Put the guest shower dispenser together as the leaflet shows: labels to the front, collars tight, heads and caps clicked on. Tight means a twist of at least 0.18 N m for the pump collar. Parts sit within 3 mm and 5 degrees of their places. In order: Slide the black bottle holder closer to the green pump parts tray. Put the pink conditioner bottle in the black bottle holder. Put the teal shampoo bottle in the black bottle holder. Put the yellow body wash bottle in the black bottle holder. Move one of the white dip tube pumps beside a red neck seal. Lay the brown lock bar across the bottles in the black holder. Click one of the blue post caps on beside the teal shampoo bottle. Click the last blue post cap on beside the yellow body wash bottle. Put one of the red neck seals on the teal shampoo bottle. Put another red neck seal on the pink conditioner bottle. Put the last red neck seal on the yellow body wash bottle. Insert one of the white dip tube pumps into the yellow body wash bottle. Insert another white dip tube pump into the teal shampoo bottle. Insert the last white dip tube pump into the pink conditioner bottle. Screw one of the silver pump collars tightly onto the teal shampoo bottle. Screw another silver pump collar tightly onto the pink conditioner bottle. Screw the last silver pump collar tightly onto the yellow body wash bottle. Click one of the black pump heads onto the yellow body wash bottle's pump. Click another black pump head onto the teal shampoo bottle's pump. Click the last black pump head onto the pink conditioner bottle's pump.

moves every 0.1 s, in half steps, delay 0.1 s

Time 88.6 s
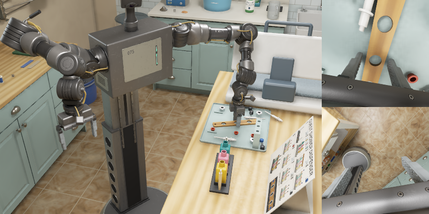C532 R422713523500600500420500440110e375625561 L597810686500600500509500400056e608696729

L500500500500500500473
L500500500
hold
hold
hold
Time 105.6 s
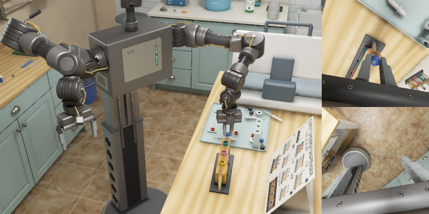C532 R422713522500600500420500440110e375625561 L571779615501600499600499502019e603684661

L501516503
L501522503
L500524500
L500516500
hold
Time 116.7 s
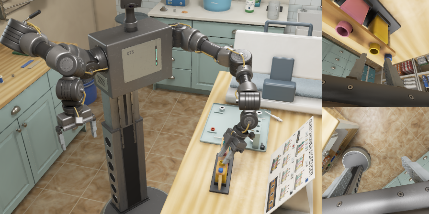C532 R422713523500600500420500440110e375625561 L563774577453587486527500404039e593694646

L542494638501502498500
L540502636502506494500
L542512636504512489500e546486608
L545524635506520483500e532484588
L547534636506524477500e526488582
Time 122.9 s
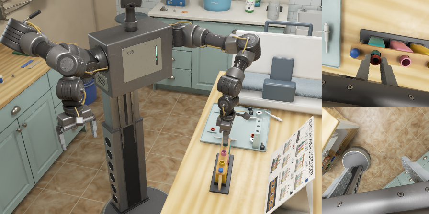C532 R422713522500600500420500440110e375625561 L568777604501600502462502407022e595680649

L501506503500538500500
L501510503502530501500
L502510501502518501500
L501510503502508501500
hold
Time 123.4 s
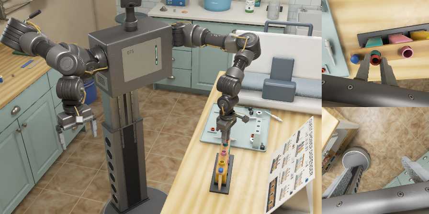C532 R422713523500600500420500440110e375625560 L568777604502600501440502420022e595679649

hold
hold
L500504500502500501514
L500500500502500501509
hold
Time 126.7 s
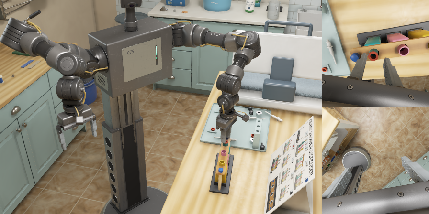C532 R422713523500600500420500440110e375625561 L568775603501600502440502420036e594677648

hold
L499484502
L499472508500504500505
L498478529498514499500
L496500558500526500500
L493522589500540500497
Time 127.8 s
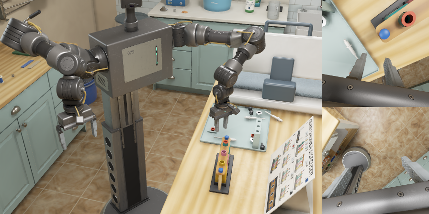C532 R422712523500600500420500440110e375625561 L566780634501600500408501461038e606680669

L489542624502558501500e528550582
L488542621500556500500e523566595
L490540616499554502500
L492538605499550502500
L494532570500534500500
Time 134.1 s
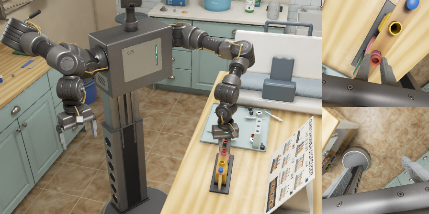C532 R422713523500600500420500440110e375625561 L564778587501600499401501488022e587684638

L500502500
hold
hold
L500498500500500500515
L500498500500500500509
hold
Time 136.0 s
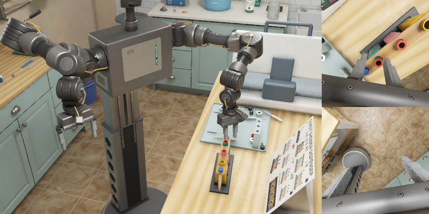C532 R422712523500600500420500440110e375625560 L577773607509599486413501451036e605682665

L570552612482442485500
L569554614483442483500
L571552617486442480494e519538588
L572552619487442478500e511536576
L569550614489444479500e504536565
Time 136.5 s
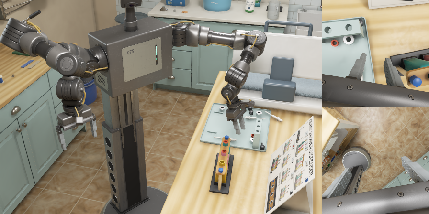C532 R422713523500600500420500440110e375625561 L595786636531593481447501415039e611693690

L565550609490446480500e501536556
L549540575495462485500
L533530539499480491500
L518520515499492496500
L511514506
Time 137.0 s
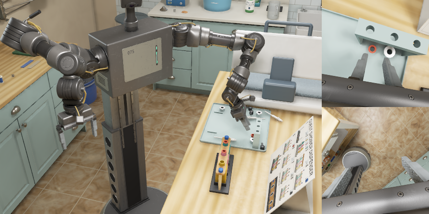C532 R422713523500600500420500440110e375625561 L608796655548587489478500402033e611699699

L505506504501498498500
hold
L500500500
hold
hold
L510518497
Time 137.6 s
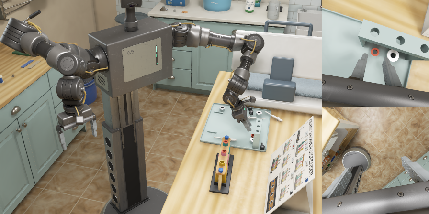C532 R422713523500600500420500440110e375625561 L609797656549587490479500402033e611700699

L518534496
L522542497
L520536497
L518532498
L514526497
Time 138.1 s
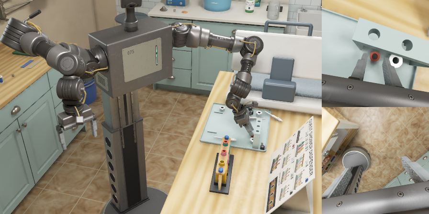C532 R422713523500600500420500440110e375625561 L613805655549587490479500402033e610704701

L509516499
hold
hold
L500500500500500500478
L500500500
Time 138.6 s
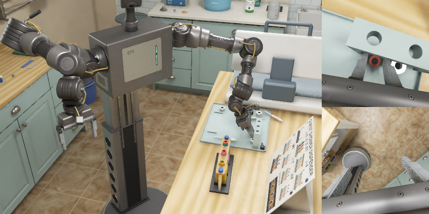C532 R422713523500600500420500440110e375625561 L615808655549587490479500402033e610705702

hold
hold
hold
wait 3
L497484497500502500500
L491470488500504500500
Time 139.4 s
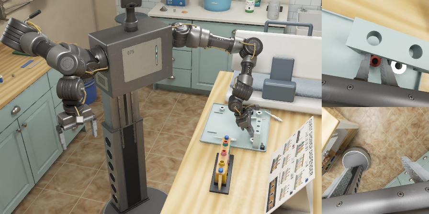C532 R422713523500600500420500440110e375625561 L615807655549587490479500402022e610705702

L477460464500512500500e505480474
L461458437500518500500e504484448
L446456413500526500500e500482423
L439454399500530500500e494482411
L435452391500532500500e488480404
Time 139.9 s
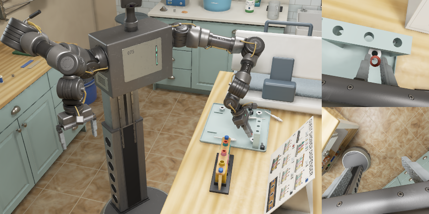C532 R422713523500600500420500440110e375625561 L604796638546587481462500407022e610700688

L434452393500532500500e486478408
L434452395497532501500e479472412
L433452397497532501500e477472417
L434450395499532502500
L434452395500532500500
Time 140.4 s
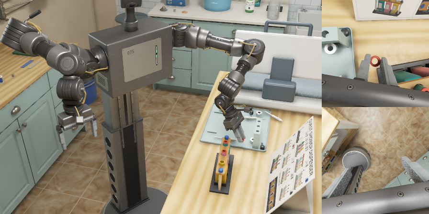C532 R422712523500600500420500440110e375625561 L588784612539587468438499421022e604694666

L433452397500532500500
L432452395497532501500
L434450395497532501500
L437454403497532501500e467470445
L450464427499524502500
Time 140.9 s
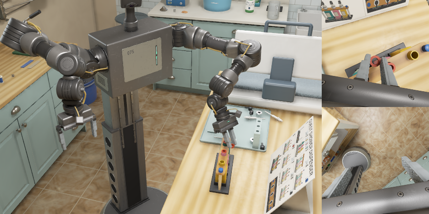C532 R422713523500600500420500440110e375625561 L571773586528586458419498441022e596687650

L467476450500516500500
L482486472500510500500
L489492483
hold
L499498497
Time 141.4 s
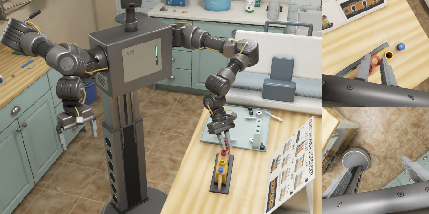C532 R422713523500600500420500440110e375625561 L566769578524587456414498448022e593685645

hold
hold
L493508489
L485516476
L478526462
L476530455
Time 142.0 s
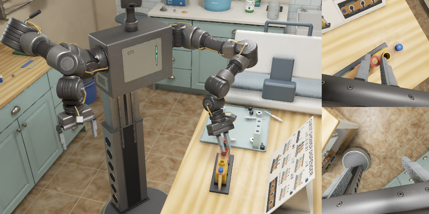C532 R422712523500600500420500440110e375625561 L564771575524587456414498448022e589687641

L479528463
L485522476498498499500
L493514489498484499500
L501508498498468499500
L501504503500458500500
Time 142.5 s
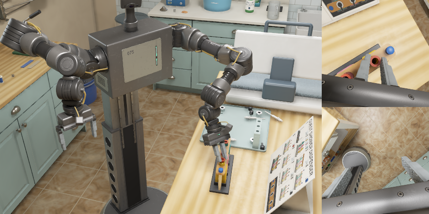C532 R422713523500600500420500440110e375625561 L561777568527586458418498443022e583692634

L499504502500458500500e453496460
L498502499500462500500e451482459
L500500500500468500500e460472464
hold
L502498501500492500500
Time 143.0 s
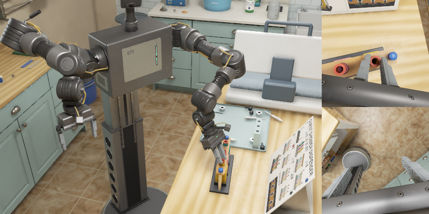C532 R422713522500600500420500440110e375626561 L560777568539586468440497420022e573689626

hold
hold
hold
L499500502501502498514
L499500502501502498509
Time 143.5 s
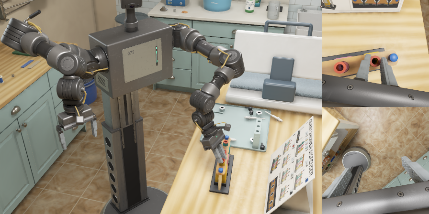C532 R422713523500600500420500440110e375625561 L561777568540586469442497419022e573689626

L500500500500500500500
hold
hold
hold
hold
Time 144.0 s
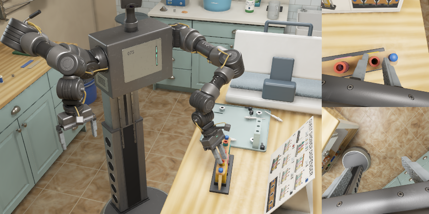C532 R422713523500600500420500440110e375625561 L561777568540586469441498419031e573689626

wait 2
L501484503e501478498
L508470507501500503500e504452501
L525472524506498506500
L545492546510496512500
L569508568513492517500
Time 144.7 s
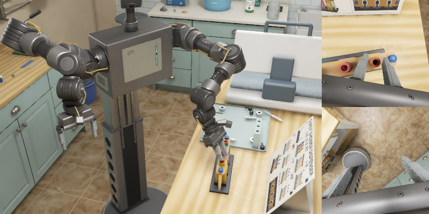C532 R422713522500600500420500440110e375625561 L564773572538588471442498419031e577682629

L585518582515492523503
L585524594516490525500
L573528603516490525500
L553528606516490525495e565510590
L538532612516492525500e557508591
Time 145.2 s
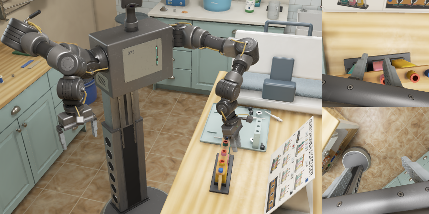C532 R422712523500600500420500440110e375625561 L583778594521597486449499414034e597684651

L524534617516492527500
L516540627516490527500
L511540627514490526500
L510540627514490526500
L507538622514492526500
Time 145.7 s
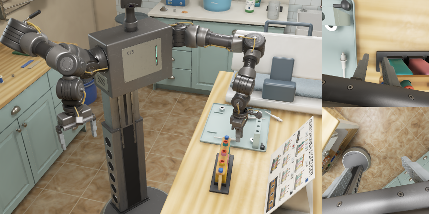C532 R422713523500600500420500440110e375625561 L588788624500600499456499410029e608689676

L504534608511492523500
L500530577509494516500
L498526540
L499520515503500503500
L498514506
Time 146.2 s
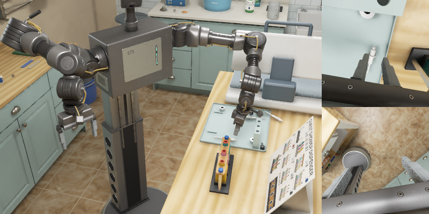C532 R422712523500600500420500440110e375625561 L589795643486599506461500408029e611694689

L499506502
hold
hold
hold
hold
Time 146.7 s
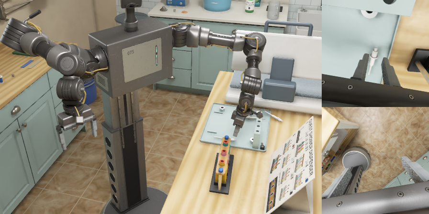C532 R422713523500600500420500440110e375625561 L588797644485599507460500408029e611694689

L497520501
L494538504e496518492
L492548505e495524490
L492542504e495520490
L495538502e496520494
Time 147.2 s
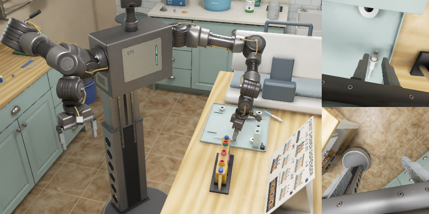C532 R422713523500600500420500440110e375625561 L587804645485599507460500408029e610698687

L495530502e496518494
L497518501e497514501
Le499506502
hold
L500500500500500500471
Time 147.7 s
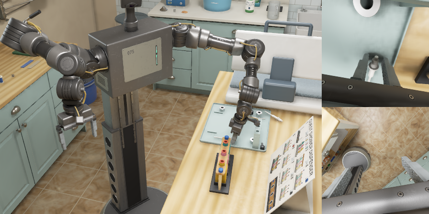C532 R422713523500600500420500440110e375625561 L587809645485599507460500408029e609701686

hold
hold
hold
hold
hold
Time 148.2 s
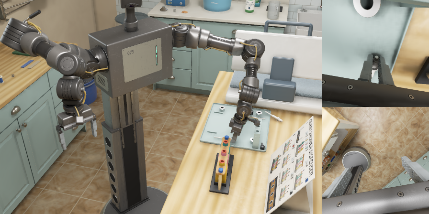C532 R422713523500600500420500440110e375625561 L587809645485599507460500408013e609701686

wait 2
L501482498498502499500
L502462490498508495500
L509438469491522484500
L513420445485536471500
L519404424477548464500
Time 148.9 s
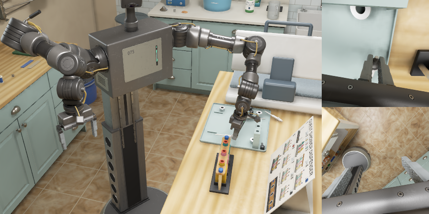C532 R422712523500600500420500440110e375625561 L588798639496600502448499414013e610694685

L519396413471554462500e501434479
L520392409464556464500e503436499
L518390409462556465500e502444511
L517390411458556470500e507458534
L512392409456556475500
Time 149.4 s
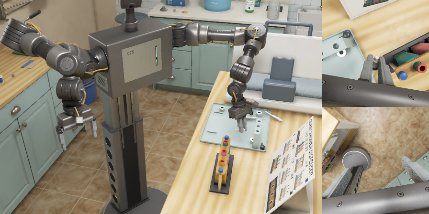C532 R422713523500600500420500440110e375626561 L593771617519593468414500449013e610680685

L504396406452556480500
L490408405450558484500
L469422404448558490500
L448440403446558496500
L425462403444558501500e498560510
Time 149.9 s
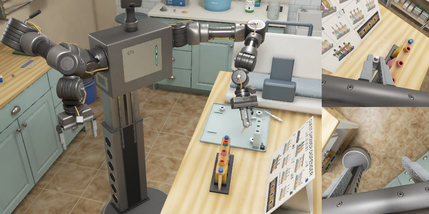C532 R422712523500600500420500440110e375625561 L587750593503569427400500496013e612683698

L407480403445558506500
L394492404447556511500
L393498413450554514500
L416496433461542514500
L443498458474530512500
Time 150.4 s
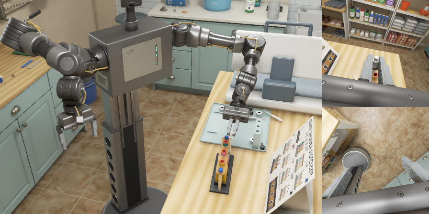C532 R422713522500600500420500440110e375625560 L563746570460531414409500542013e609701687

L466500477485518507500
L477502487492512505500
hold
hold
L500500500
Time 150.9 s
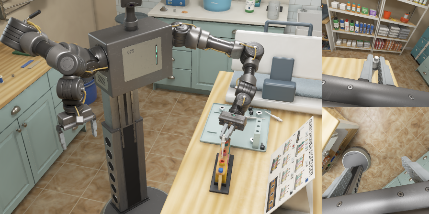C532 R422713523500600500420500440110e375625560 L559746568453525416413500549013e608705683

hold
hold
L500520500503500497500
L499542497508500495500e498498482
L499558497e494512481
L501558498505500498500e492524487
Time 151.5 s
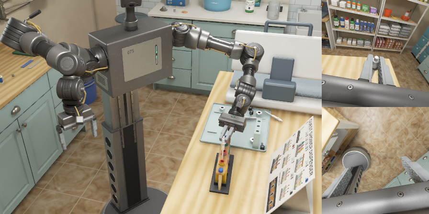C532 R422713523500600500420500440110e375625561 L559751567453529416413500549013e607706680

L500560500e488534491
L500560500
L499558502
L499558502
L500556500
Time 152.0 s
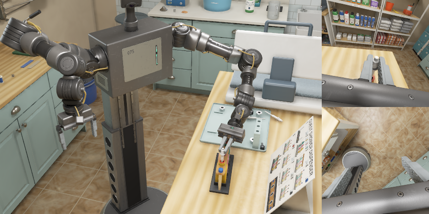C532 R422713523500600500420500440110e375625561 L559766567453530417413500549013e604714679

L500548500
L500530500
hold
hold
hold
